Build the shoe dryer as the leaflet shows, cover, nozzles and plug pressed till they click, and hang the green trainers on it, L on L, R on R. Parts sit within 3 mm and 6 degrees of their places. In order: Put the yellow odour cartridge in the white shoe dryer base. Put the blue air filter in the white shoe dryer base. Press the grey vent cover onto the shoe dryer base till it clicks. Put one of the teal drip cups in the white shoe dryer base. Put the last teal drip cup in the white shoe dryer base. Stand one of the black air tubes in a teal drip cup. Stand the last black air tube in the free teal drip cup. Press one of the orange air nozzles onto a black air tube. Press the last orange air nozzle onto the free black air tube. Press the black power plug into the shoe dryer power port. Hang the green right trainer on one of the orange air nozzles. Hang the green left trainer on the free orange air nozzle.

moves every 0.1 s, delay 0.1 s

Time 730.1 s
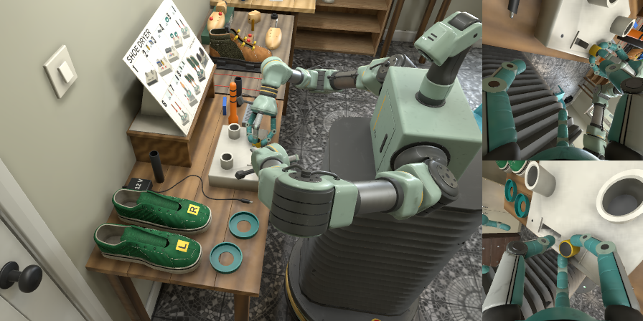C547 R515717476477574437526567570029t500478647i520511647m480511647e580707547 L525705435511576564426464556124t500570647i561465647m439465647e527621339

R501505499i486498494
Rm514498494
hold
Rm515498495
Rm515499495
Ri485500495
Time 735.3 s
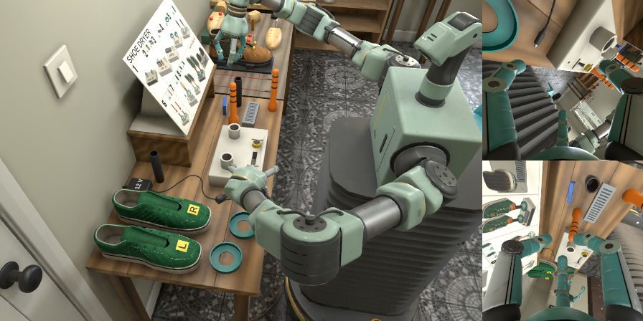C547 R491673532482597481591509459039t500472647i524514646m476514646e563649554 L511707423513571569416471545124t500570647i561465647m439465647e530633325

R493574516506537495500
R493575514506536495500e498538496
R493572513505534496500e496532494
R494561509503524497500e496524494
R496548505502514499500
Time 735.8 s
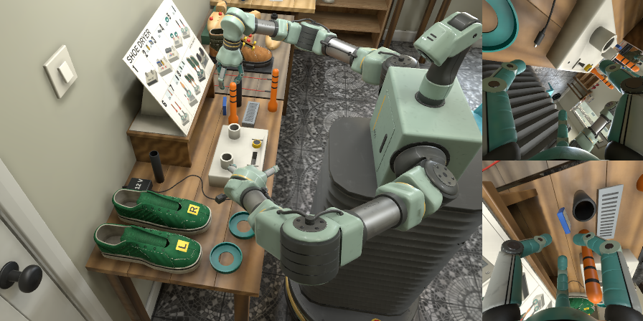C547 R487706541486599499556507418039t500472647i524514646m476514646e564664554 L511707423513571569416471545124t500570647i561465647m439465647e530633325

R498530501501506500500
R499516500
R500506500
R500501499500500500500
hold
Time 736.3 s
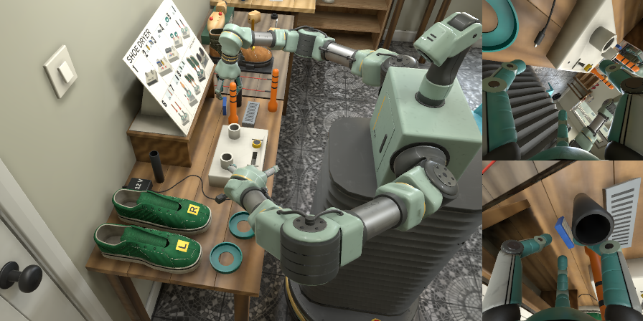C547 R486717542486599501549508413039t500472647i524514646m476514646e563669553 L511707423513571569416471545124t500570647i561465647m439465647e530633325

R501499499
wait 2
R501503499
R500508499
R499515498500500501500
R499518499
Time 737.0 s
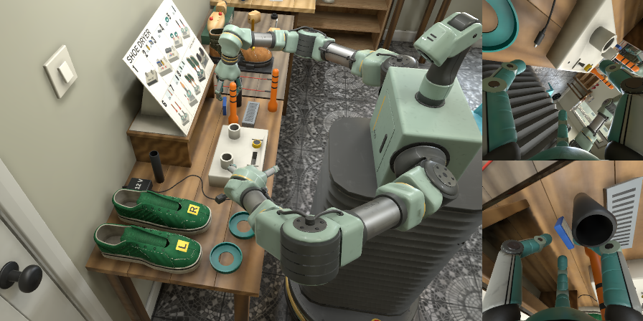C547 R486719542487599501550508413039t500472647i524514646m476514646e563670553 L511707423513571569416471545124t500570647i561465647m439465647e530633325

R499517499
R499513499
R500508499
R500505499
hold
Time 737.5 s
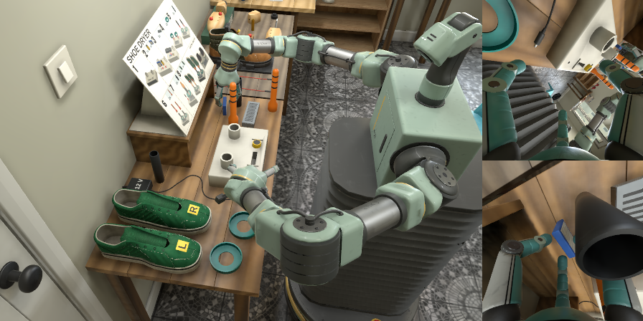C547 R485725541486599501549508413039t500472647i524514646m476514646e563674552 L511707423513571569416471545124t500570647i561465647m439465647e530633325

R501501500
R501500500
hold
hold
hold
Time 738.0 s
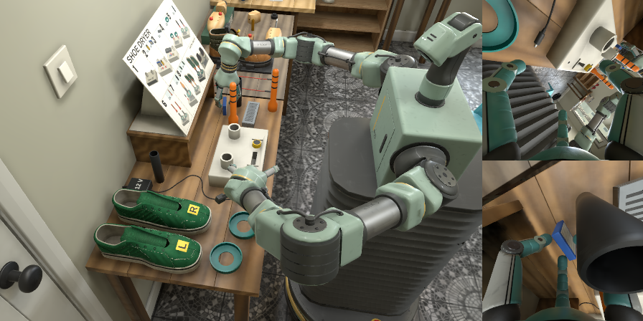C547 R485726542486599501549508413039t500472647i524514646m476514646e563675552 L511707423513571569416471545124t500570647i561465647m439465647e530633325

Rt500504500i497498500m503498500
Rt500512500i490494500m510494500
R501499500t500512500i490494500
Rt500503499i496498499m504498499
Rt500511495i486492493m514492493
R501498499t500516492i479488487m520489488
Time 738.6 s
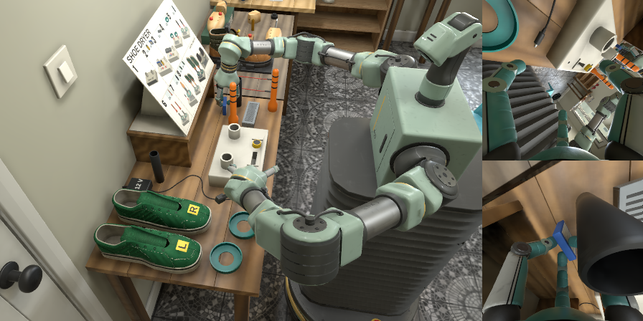C547 R485726542486599501549508413021t500482646i516509647m484509646e563675552 L511707423513571569416471545124t500570647i561465647m439465647e530633325

R502493499t500520490i474485483m524487485
R503483499t500516490i472483479m520493487
R505464500t500512493i477482483m514501494
R507446500500501500500t500510495i482481486m512505496
R506430500t500508496i484481487m511507497
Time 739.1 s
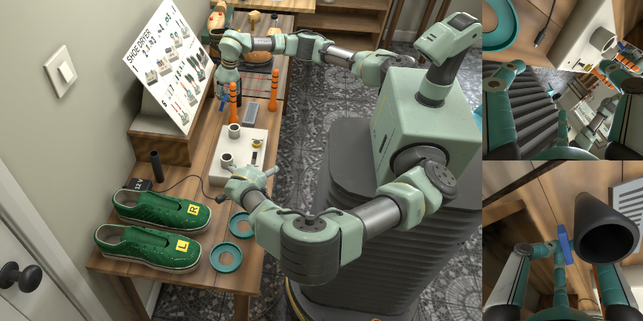C547 R486720542486599501549508413007t500490643i512512645m492498641e563672552 L511707423513571569416471545124t500570647i561465647m439465647e530633325

R504422499500502499500t500507496i485480488m511509498
R502418499i486481488m510510499
R501418498499502498500t500506497i487481489m508511500
R501418498499502498500t500505497i486483489m507511500
R502420496t500504498i486484489m506511500
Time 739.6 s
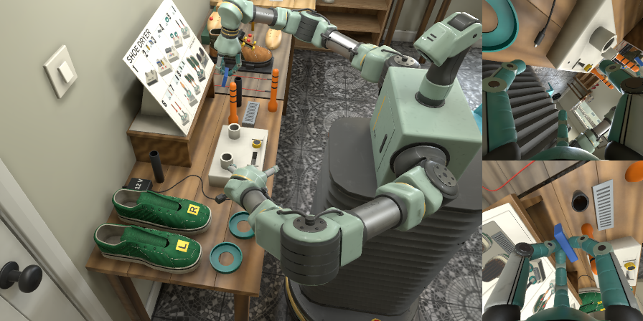C547 R487693542486599501548507412008t500489643i516510646m492500642e561654553 L511707423513571569416471545124t500570647i561465647m439465647e530633325

R505428489500502499500t500505497i483492491m505499496e492444482
R509439478500502499500m505498496e497452484
R514456463500503499500i481492491
R518470449t500506497i482490490m508498496
R522484437500502499500t500507496i482488489m510498495e495489491
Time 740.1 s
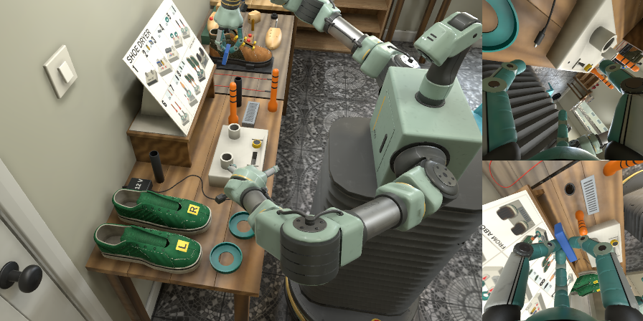C547 R489664534488599501545506411009t500489643i516510646m491501642e560633547 L511707423513571569416471545124t500570647i561465647m439465647e530633325

R524493429500502498500e492493489
R527497425m510500495
R527498423500502498500i483487489
R527499423499502499500
R527499423499502498500m510501495
